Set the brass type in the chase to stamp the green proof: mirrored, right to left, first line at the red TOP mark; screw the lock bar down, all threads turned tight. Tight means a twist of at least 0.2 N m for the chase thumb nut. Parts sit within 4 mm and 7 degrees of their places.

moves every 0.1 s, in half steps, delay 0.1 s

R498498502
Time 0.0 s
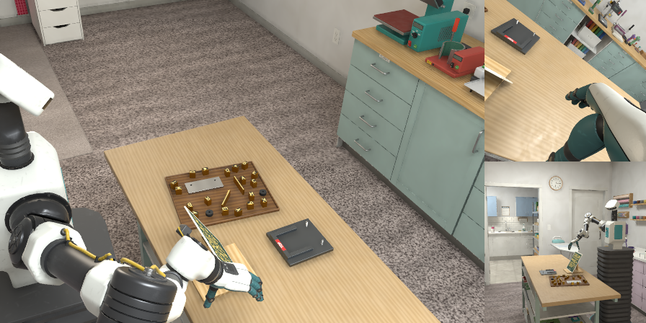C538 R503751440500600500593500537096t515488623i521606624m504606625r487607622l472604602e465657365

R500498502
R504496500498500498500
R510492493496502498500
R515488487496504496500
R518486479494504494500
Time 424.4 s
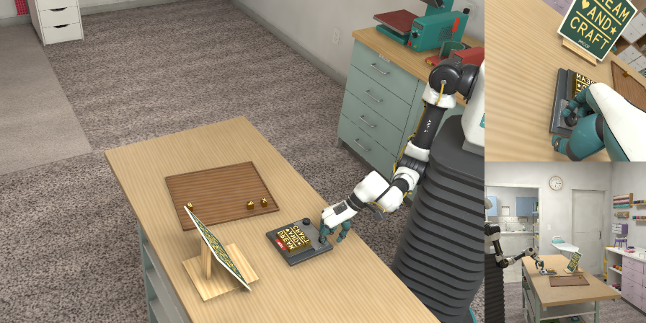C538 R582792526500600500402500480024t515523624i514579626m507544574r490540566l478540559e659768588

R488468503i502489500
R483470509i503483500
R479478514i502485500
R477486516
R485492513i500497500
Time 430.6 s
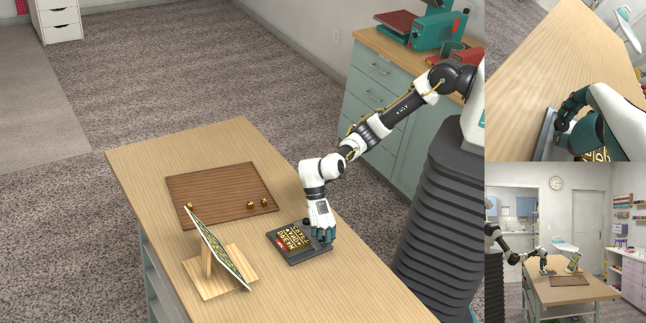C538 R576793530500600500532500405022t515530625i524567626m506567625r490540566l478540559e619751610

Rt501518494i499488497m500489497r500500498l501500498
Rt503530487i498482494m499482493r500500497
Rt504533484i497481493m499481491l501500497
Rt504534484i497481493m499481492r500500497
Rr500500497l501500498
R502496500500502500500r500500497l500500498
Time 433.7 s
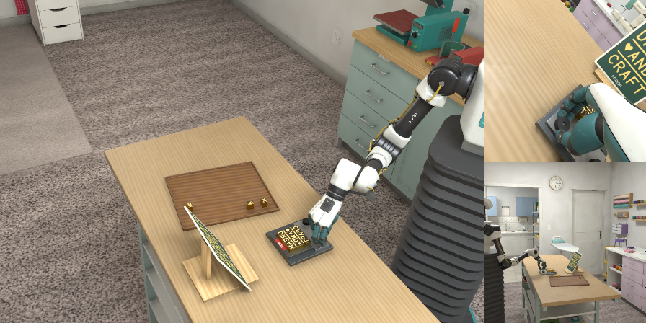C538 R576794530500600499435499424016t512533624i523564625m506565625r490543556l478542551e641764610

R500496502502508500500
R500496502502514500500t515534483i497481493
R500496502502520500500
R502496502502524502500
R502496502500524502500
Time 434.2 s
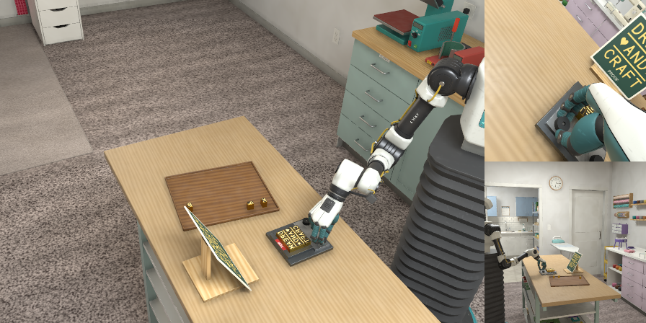C538 R576793530500600500428500431016t513533624i524564625m506565625r490543556l478542551e642764608

R502496502500518500500
hold
R500496502502506500500
hold
Rt516534483
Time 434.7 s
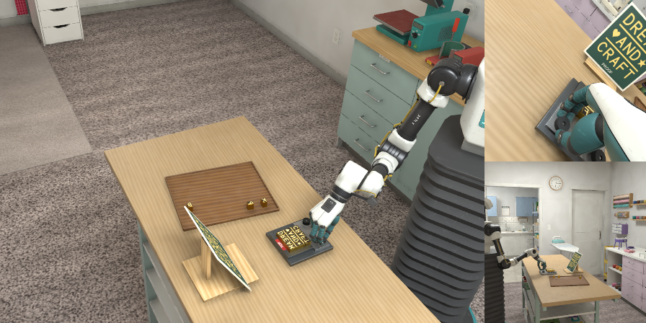C538 R576793530500600499421500438016t513533624i524563625m506565625r490543556l478542551e645766605

hold
Rt509518494i498490497m500490496
Rt499500500i500499500m500499500
Rt500498500i500502500m500502500
Rt500496500i499504500m499504500
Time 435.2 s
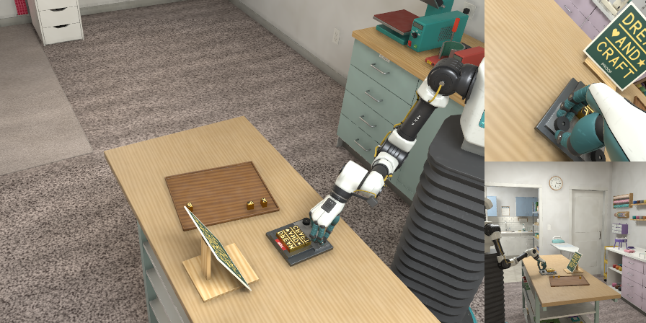C538 R576793530500600499421500439019t512531624i525564626m507566626r490543556l478542551e645766605

Rt502491499i499508499m500508499r500499502l500499501
Rt502491500i499507500m500506500r500497503l500499504
Rt502494500i500505500m500503500r500498506l500499503
Rt501499500i500499500r500499504l501499505
R502492498t500501500i500498500
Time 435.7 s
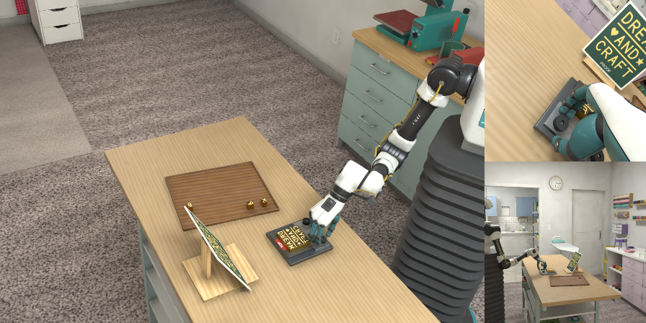C538 R576793530500600500420500439035t515522624i524573626m506572625r490540560l478540554e645766604

R502478498r500501504l500500503
R500458504t500487500i500512500m500513500l500500502
R499440514500502500500i500513500r500500502l500500502
R493438541500506500500m500510500r500500502
R487448573500512500500t500495500r500499501
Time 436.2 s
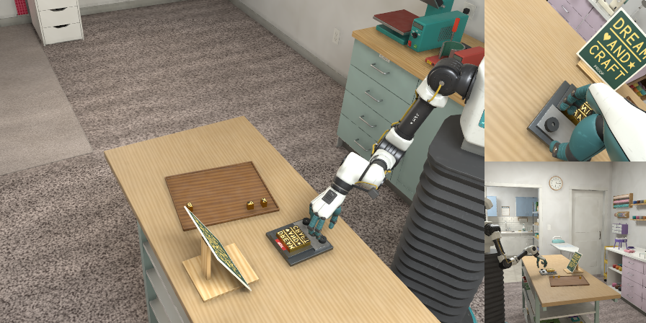C538 R576784532500600500420500440055t515512624i524582626m506583625r490541564l478540559e642765605

R485466587500516500500l501499501
R486476581500514500500r500499501
R487482571500512500500
R489484563500512500500
R492488549500510498500
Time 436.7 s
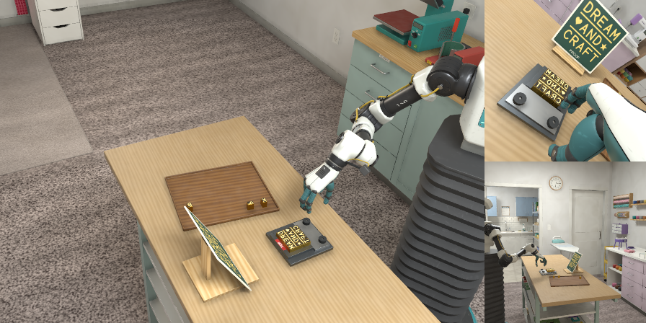C538 R572777553499600500413499450060t515509624i524584625m506584625r490540566l479539560e627749635

R495490535500508498500
R497494518
hold
hold
hold
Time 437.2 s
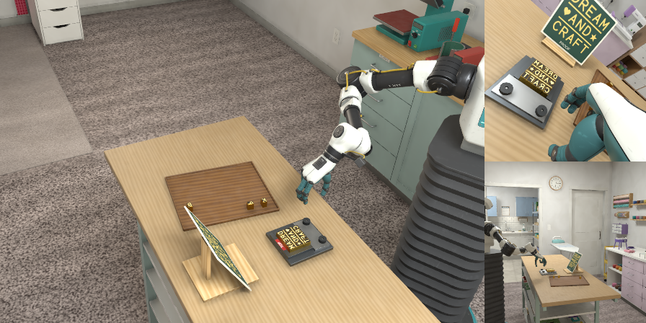C538 R571776559500600499411500454060t515509624i524584625m506584625r490540566l479539560e612721650

hold
hold
hold
R500500496
hold
hold
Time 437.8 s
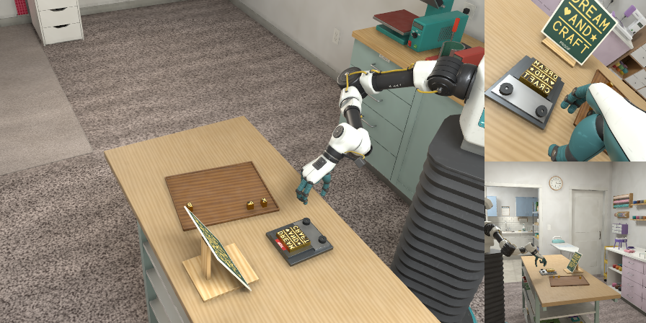C538 R570776559500600499411500454060t515509624i524584625m506584625r490540566l479539560e613722650

R502498496
hold
hold
hold
hold
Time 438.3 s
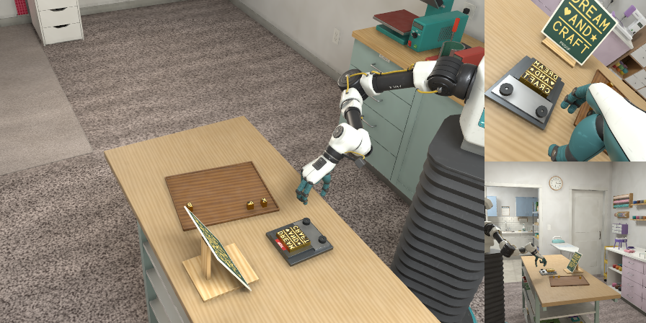C538 R570776559500600499411500454060t515509624i524584625m506584625r490540566l479539560e614724649

hold
hold
hold
hold
hold
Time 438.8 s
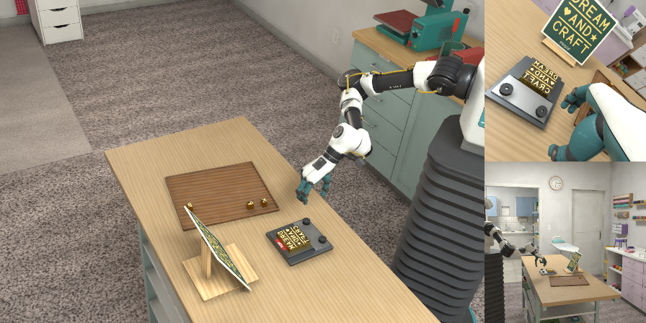C538 R570776559500600499411500454060t515509624i524584625m506584625r490540566l479539560e614724649

done
